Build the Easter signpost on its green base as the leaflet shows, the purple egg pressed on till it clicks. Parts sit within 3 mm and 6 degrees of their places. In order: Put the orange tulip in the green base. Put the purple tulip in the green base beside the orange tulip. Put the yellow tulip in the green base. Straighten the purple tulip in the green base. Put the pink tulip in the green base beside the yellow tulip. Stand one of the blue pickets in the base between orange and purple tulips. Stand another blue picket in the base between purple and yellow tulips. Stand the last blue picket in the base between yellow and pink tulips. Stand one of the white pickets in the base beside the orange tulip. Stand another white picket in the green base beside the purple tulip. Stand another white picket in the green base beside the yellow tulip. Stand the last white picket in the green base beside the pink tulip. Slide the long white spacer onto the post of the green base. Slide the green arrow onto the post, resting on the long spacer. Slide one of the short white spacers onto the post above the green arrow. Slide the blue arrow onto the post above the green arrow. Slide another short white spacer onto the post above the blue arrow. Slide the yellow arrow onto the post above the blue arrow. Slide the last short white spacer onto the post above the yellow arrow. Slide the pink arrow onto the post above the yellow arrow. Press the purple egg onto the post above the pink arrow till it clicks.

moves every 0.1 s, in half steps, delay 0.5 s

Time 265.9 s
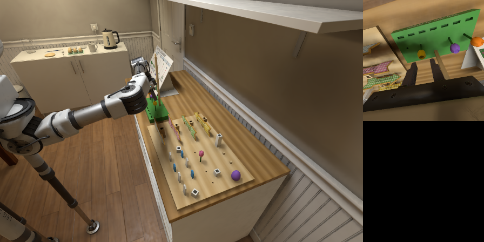C538 R462638486528595511465500594034e457584389

R484556547
R492546525
R497528509
hold
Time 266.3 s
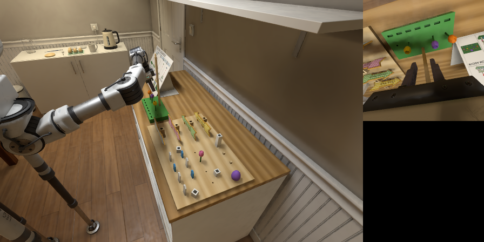C538 R458631499527595513465498594034e452580399

hold
hold
R500514500499500502500
R500526500499500504500
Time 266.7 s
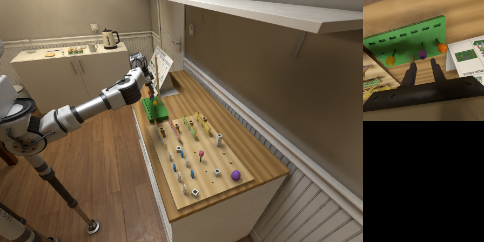C538 R456641507528595514465497594037e447586409

R500538500
R500536500501500503500
R498534499
R500528500
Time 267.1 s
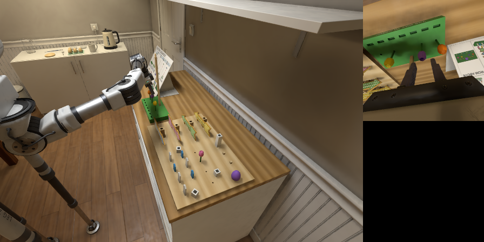C538 R455642507528595514465497593037e447587409

R500516500
hold
hold
R500500500500500500463
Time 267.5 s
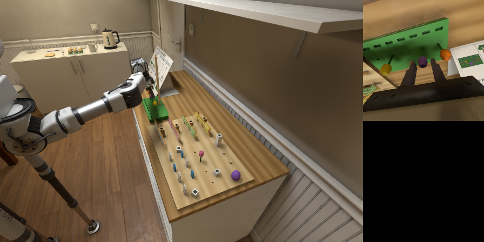C538 R455649507526596514465496593037e448591409

hold
hold
hold
hold
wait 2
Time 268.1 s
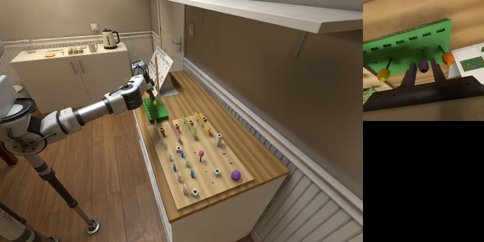C538 R455652507526596514465496593037e448593409

hold
R500500500499500497500
R498500499497500495500
R497498501496500492500
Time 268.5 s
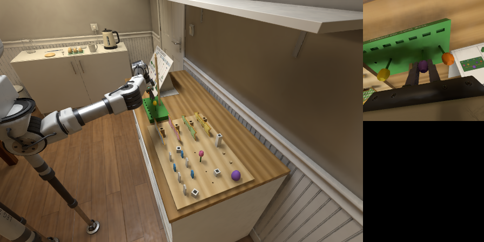C538 R455652508526596514465496593022e448593409

R497498501496500492500e490484509
R497498501496500492500
R497498501496500492500
R497498501496500492500
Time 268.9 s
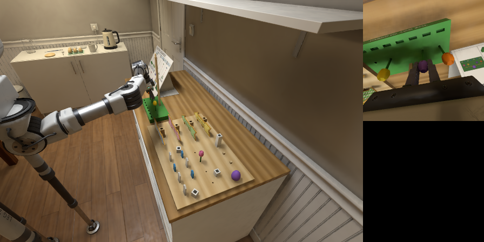C538 R455652508526596514464496593021e448593409

R497498501496500492500
R497496501498500493500
R499496502497500495500
R499498502499500496500
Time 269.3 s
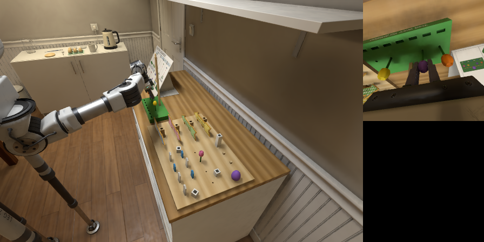C538 R455651508531594512464500593021e446591411

R499500502501500496500
R500502500503500497500
R500506500
R500506500503500499500
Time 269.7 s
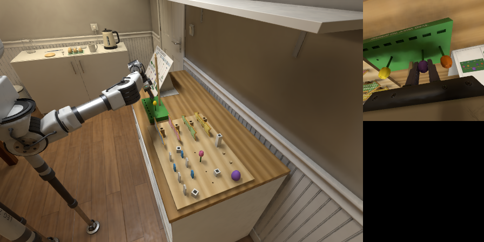C538 R454651508536593510465504593021e445590413

hold
hold
hold
R500502500500500500513
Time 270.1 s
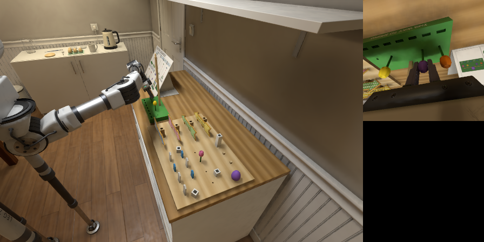C538 R454651508538592510465504593021e445589413

hold
hold
hold
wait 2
R500488500
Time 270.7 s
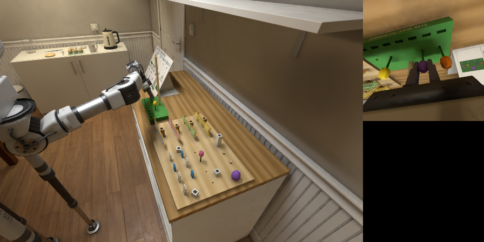C538 R454651508539591511465504593021e445590413

R502466501
R502438501
R501420498e495458496
R501406492e497450490
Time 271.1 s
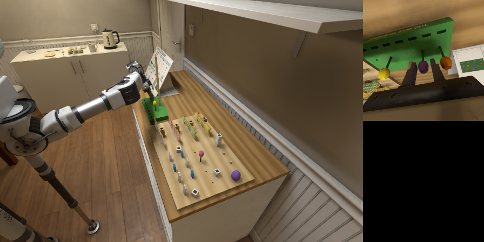C538 R454652508539591511465504593034e445590413

R503394480e500444481
R505398460499500502500e510448463
R510414434e525452439
R516446410499500504500e539464416
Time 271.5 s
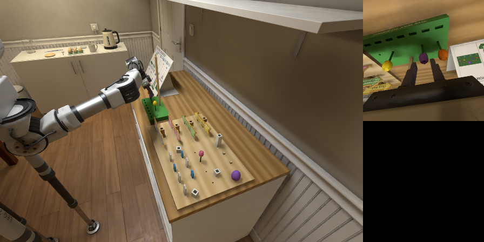C538 R454644508539592511465504594034e445587413

R519484393e547480400
R528512387499500504500e547496391
R540524389499500504500e543506390
R549526392499500504500e537510392
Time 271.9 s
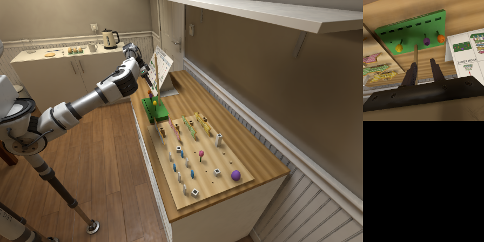C538 R455624503538592511465504594034e445577409

R556528397499500504500e530514394
R559526400499500504500e522516398
R563524401499500504500e516516398
R566524404499500504500e509518398
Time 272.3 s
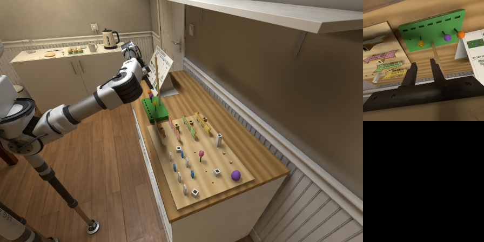C538 R459621482536592511464503593034e453572390

R568526405499500504500e504520402
R570526405499500504500e498520411
R572524406499502504500e494520411
R571524408499502504500e490522416
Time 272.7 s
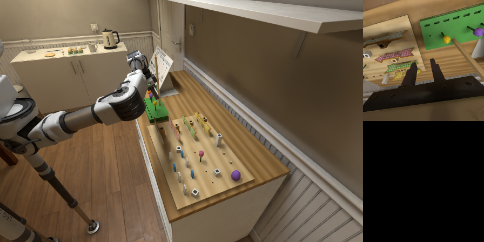C538 R470626461534593510464503593034e459574368

R571524408499500504500e488522424
R569526407e484522423
R570524405499500502500e483522431
R571524408499500502500e481522437
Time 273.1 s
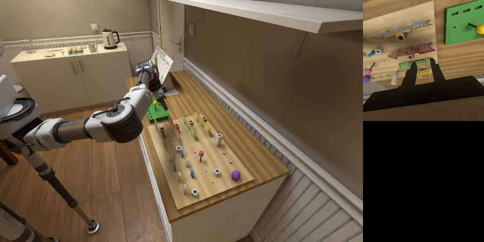C538 R483631442532594510464503593034e460578348

R573524409499500504500e481524443
R571526408e481522449
R571524408499500504500e482524454
R569524407e485520463
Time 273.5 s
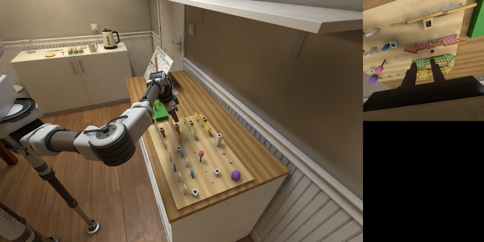C538 R497636423529595509464502593034e458583332

R568524411499500502500e486520468
R560522421499502502500e487516475
R548516440
R529508463
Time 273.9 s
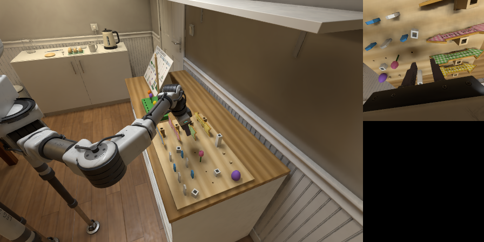C538 R511641404527596508464502593034e454587320

R512504483
hold
hold
hold
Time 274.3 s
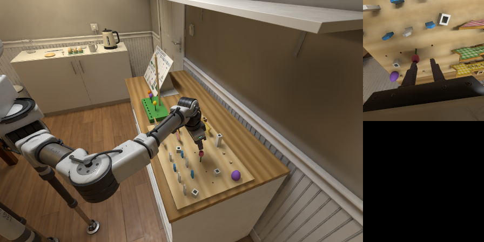C538 R523645387525597508464501593034e451592313

R499512502
R501526503
R501538503
R501538503
R499534502e499512497
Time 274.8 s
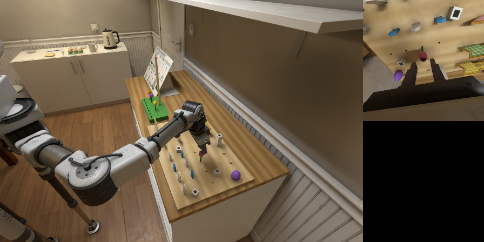C538 R526646383525597508464502593034e450593312

R499526502
R501516498
R500506500
hold
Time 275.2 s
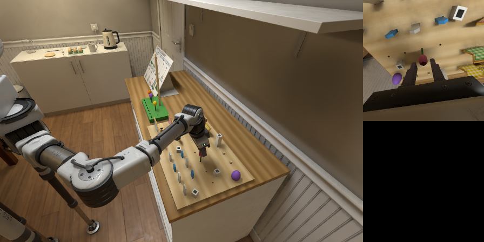C538 R526652384525597507464502593034e451595312

R500500500500500500466
R500500500
hold
hold
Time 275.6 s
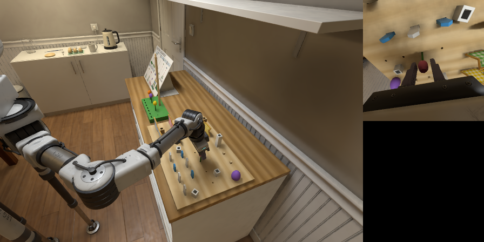C538 R526656384525597507464502593034e451597312

hold
hold
hold
hold
R500476500500500500508
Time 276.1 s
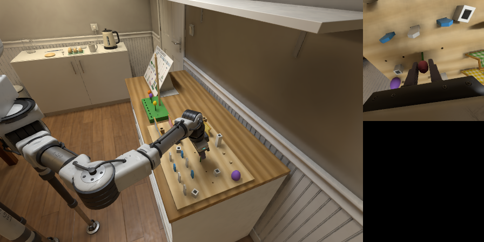C538 R526656384525597507464502593023e451598312

R497452503
R487436519
R471440541e502464511
R455446563e507462522
R447450577500500500508e511466529
R440454585e515472537
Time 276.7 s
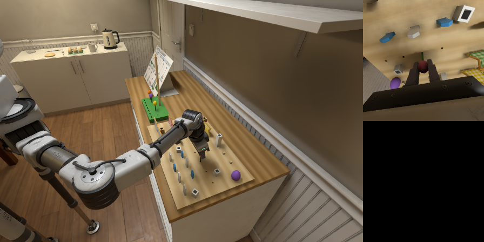C538 R526655384525597507464502593021e451597312

R438460589e517472544
R438464589e516470548
R438468589e516474552
R438474591e517478556
